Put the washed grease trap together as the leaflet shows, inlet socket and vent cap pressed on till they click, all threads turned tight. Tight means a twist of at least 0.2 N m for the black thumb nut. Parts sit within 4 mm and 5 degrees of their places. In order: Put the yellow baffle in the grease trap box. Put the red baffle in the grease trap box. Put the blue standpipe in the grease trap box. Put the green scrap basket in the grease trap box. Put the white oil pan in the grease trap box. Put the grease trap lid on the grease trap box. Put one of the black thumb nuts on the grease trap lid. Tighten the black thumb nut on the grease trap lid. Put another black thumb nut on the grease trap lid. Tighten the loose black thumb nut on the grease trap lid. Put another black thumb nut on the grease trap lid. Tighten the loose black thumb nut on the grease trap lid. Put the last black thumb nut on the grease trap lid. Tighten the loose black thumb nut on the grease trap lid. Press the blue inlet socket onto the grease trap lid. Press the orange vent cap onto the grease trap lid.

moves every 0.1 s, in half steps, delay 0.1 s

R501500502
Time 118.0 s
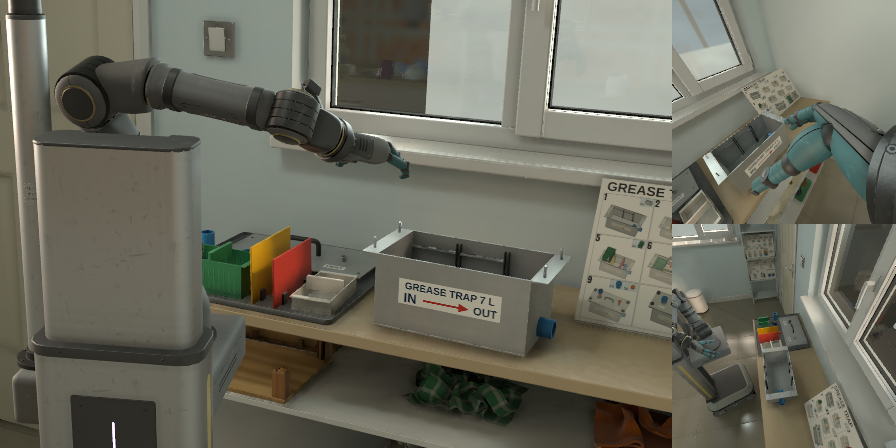C517 R517582607506555583599505489081t513490603i518589604m503590605e413554592

R501496502
R501482502e500482500
R501466504e500464500
R501448504e500450500
R501438504e500448500
R501438502e500448500
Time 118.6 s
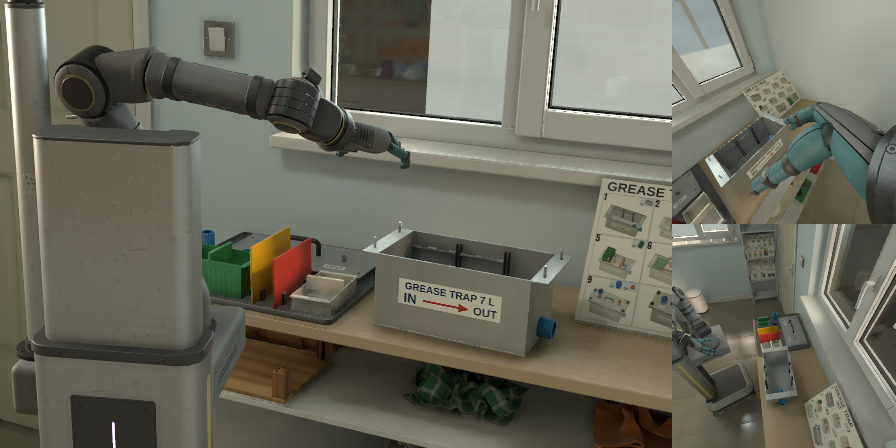C517 R517577607506555583599505489081t513490603i518589604m503590605e413549592

R501444502e500448500
R501448502e500448500
R501448502e500448500
R501452502e500448500
R501464502e500450500
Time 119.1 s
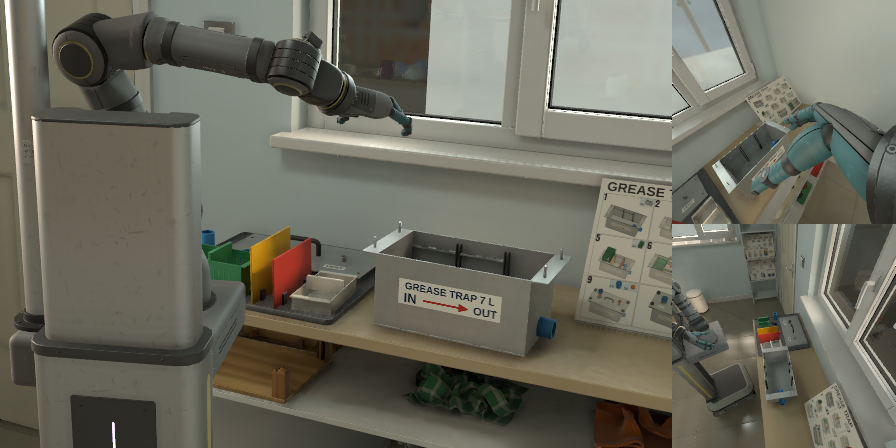C517 R517564607506555583599505489081t513490603i518589604m503590605e413538592

hold
hold
R501500504
hold
hold
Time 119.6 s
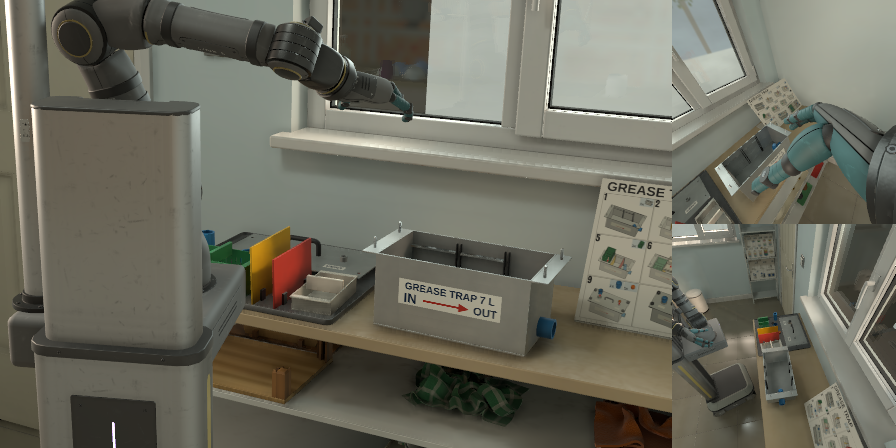C517 R517560607506555583599505489081t513490603i518589604m503590605e413531592

hold
E503502
E521516
E552539
E585564
E607580
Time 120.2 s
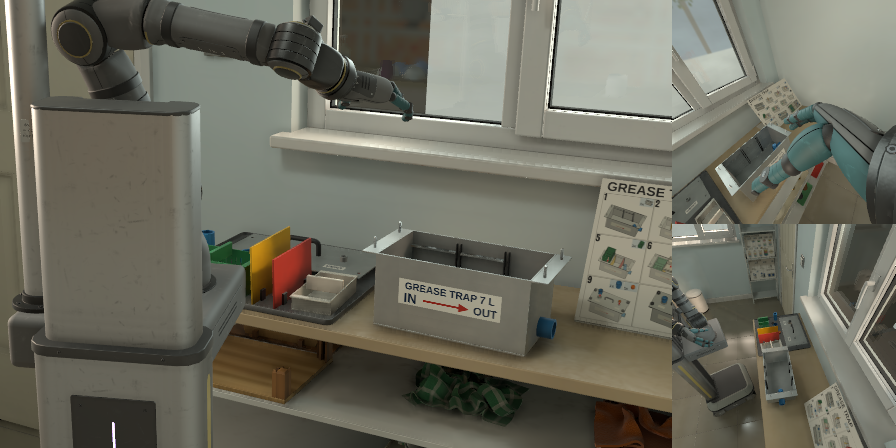C517 R517560607506555583599505489081t513490603i518589604m503590605e413532592

E610583
E593570
E560545
hold
hold
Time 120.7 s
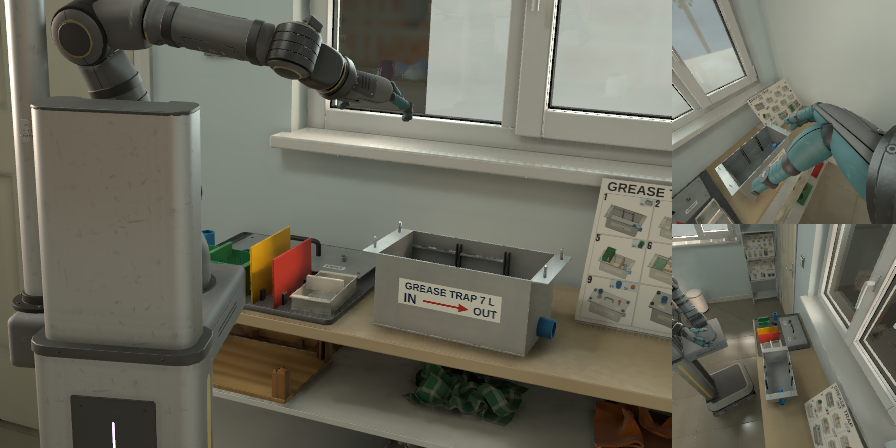C517 R517560607506555583599505489081t513490603i518589604m503590605e413532592

hold
hold
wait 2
R501508512494500497500t500502501i500498501m500497500
R500516522489502491500t500508501i500492501m500492500
R503520526487502489500t500511501i500489501m500488500
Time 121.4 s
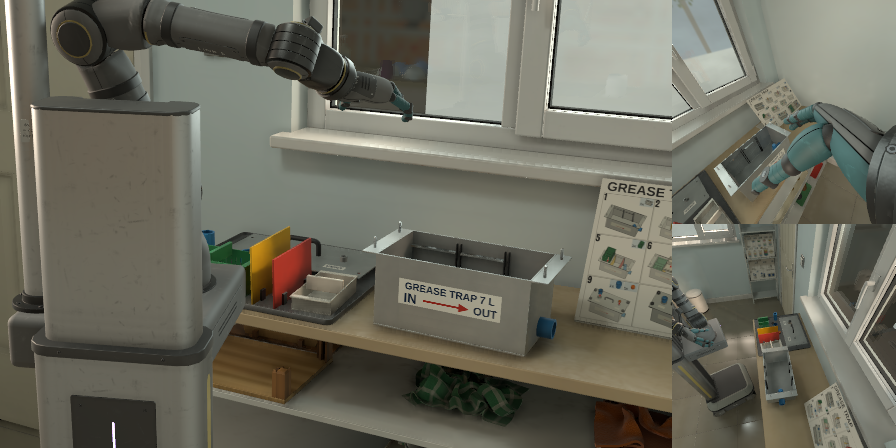C517 R517561608507557582599504489081t513491604i518588605m503588605e413532592

R506518521487502489500t500512500i500488500m500488500e489504509
R516518521485502489500t500511500i500489500m500488500
R530520521483502486500t500512500i500489500m500488500
R559526528478502480500t500514500i500488500m500488500
R584532534473502474500t500512500i500489500m500489500
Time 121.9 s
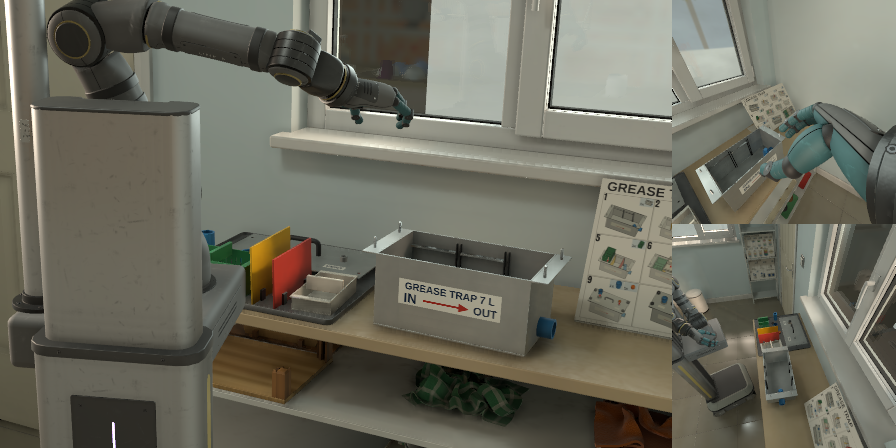C517 R521565612514565575599493488047t513509605i518569606m503569605e411532593

R597532547473502474500t500509499i500495499m500497499
R594530557476504478500t500499500i500498500m500499500
R578524555480504484500t500501500i500498500m500498500
R559518546487504487500t501512497i500491498m500495499
R534512541491502489500t500501500i500498500m500498500
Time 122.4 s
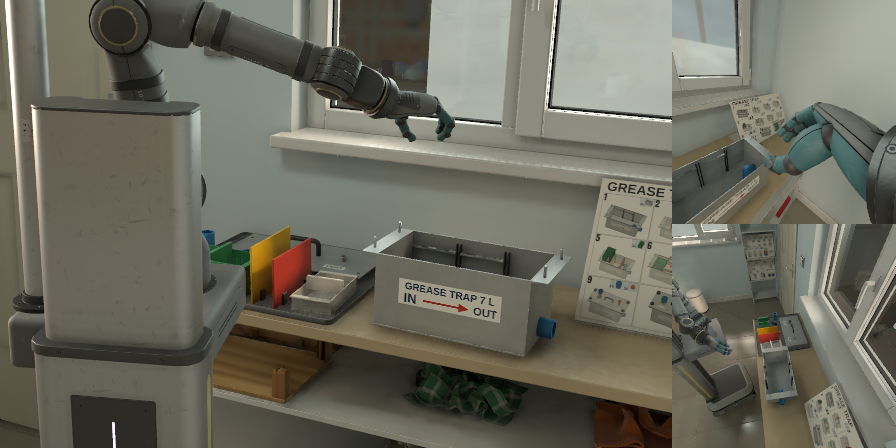C517 R540572621526575561596476489031t513518604i518560605m503562605e426528593

R517510547493502491500t500508498i500495499m500497499
R509512569491502489500t499495501i500504501m500500501
R507516588489502489500e517496508
R499518591489504489500e515496509
R490514577491504493500t500498501e507498509
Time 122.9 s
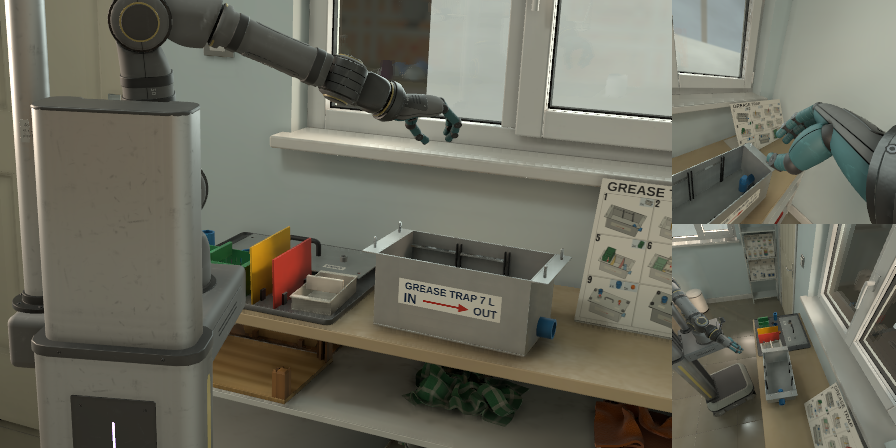C517 R545575635533577555594467490026t512520604i518559605m503559605e431527594

R482512566493504495500e496498522
R482510562496502496500e488498545
R480510562496504496500
R478512564
R472514565498504496500
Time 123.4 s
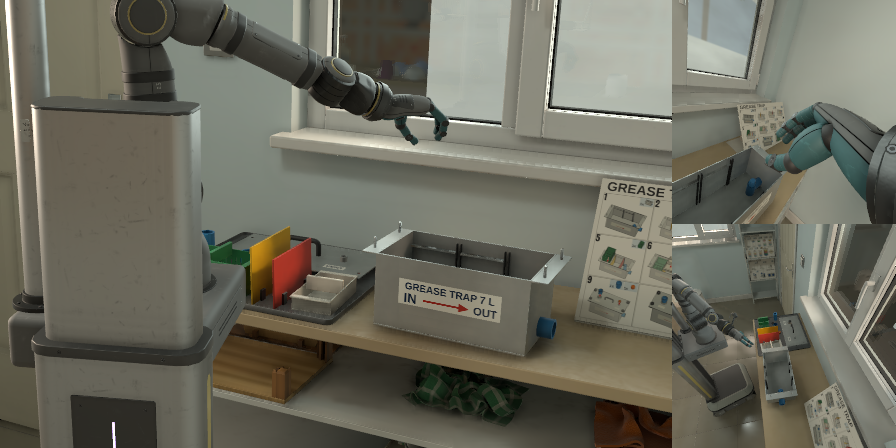C517 R541578649537578551592463489028t512519605i518560605m503559605e431526601

R467516570498504496500
R452520583496506496500
R435526595496506498500
R417532595496508500500
R406534586500508502500
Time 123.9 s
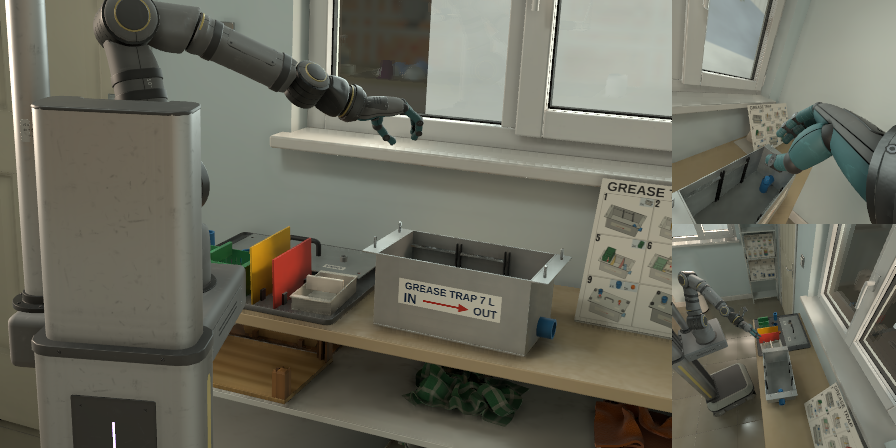C517 R531582667541578547591461486028t512519605i518560605m503559605e420531620

R397536574502508504500e419546516
R394538567507508507500e437532488
R393544557511508513500e458512466
R396552546516508519500e480496456
R397560538519508526500e499484452
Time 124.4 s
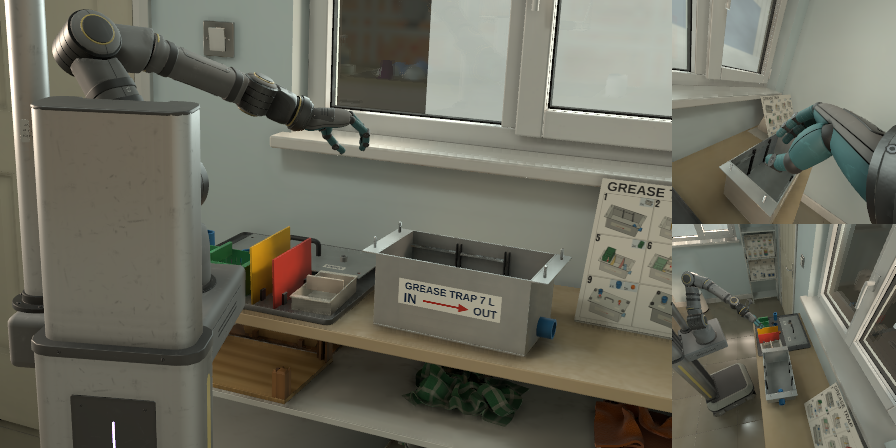C517 R508591683540578548592466478028t512519605i518560605m503559605e404540624

R399568532521508530500e512478457
R402576526519510534500e523474466
R409580519517510534500e530474477
R423576512511508531500e525484489
R436566506506508523500e518490500
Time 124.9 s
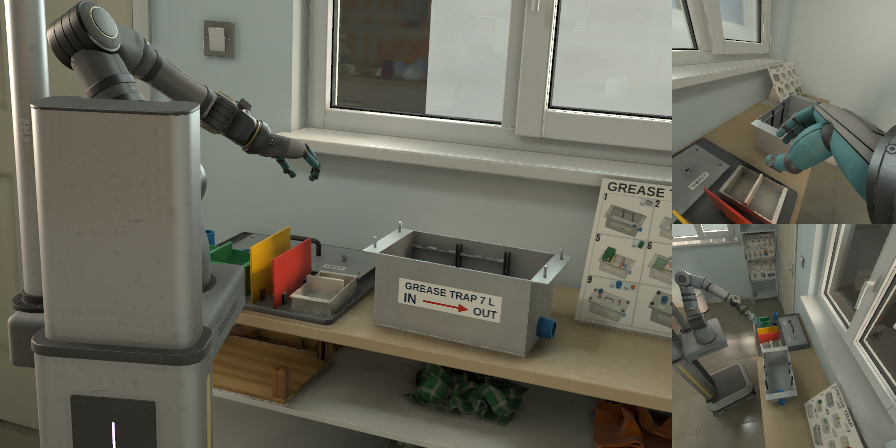C517 R486607689526577558594492468028t512519605i518560605m503559605e405537616

R454550507501506514500e513496509
R469538513499504508500
R477536528496504504500
R476540547496506504500
R470556563494510503500e500530578
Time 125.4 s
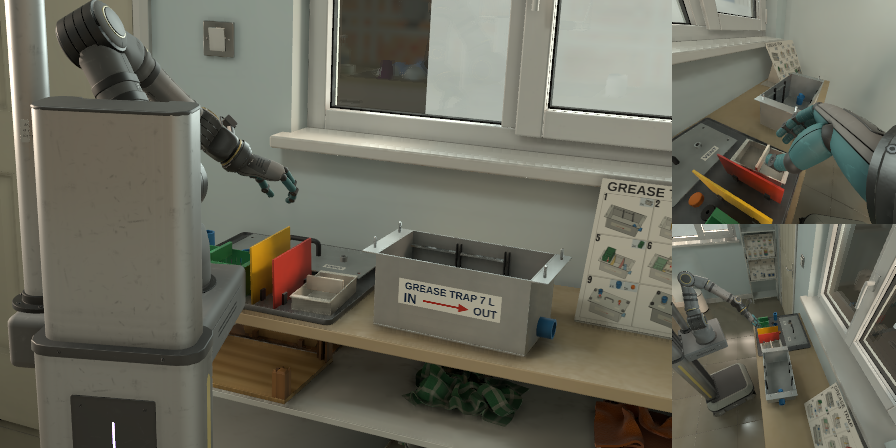C517 R476617693522579557593500463028t512519605i518560605m503559605e407536618

R467568570492510501500e495544587
R472572559492508499500
R480564540492506499500
R490542519
hold
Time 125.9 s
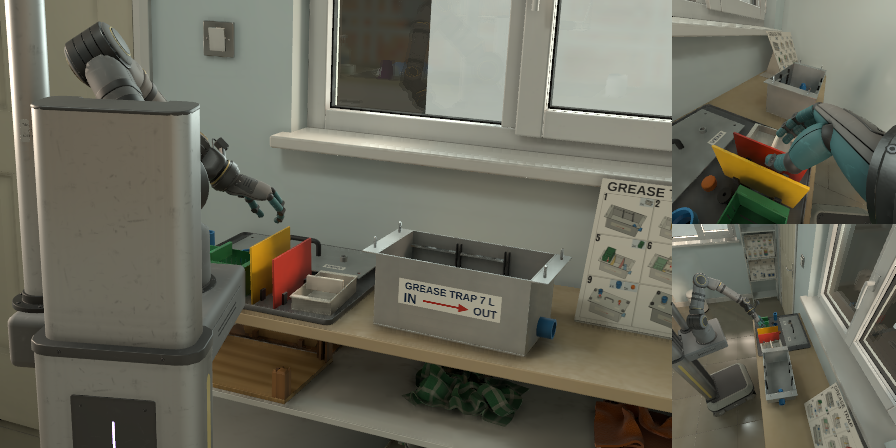C517 R470632705527582551590497457028t512519605i518560605m503559605e405546635

hold
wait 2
R502500502
R504500502
hold
R504498500
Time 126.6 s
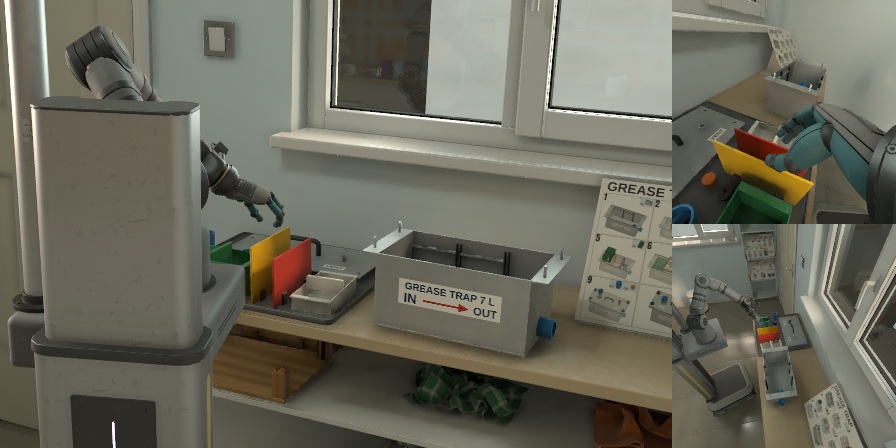C517 R470633705526582551590498457028t512519605i518560605m503559605e405547637

R502498500
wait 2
R503520514
R505542528500498500500
R507568531
R507576527500496498500
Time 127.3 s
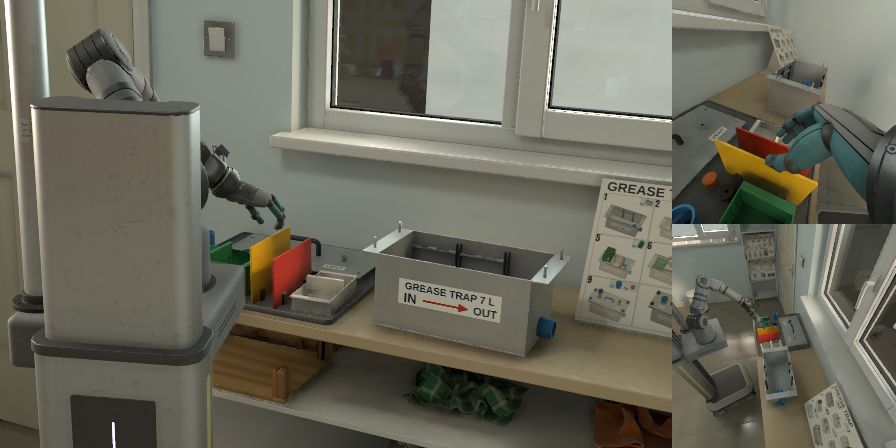C517 R471636707526582551590497457028t512519605i518560605m503559605e405550640

R506570516
R503554510500498500500
R502530504
R502514500
hold
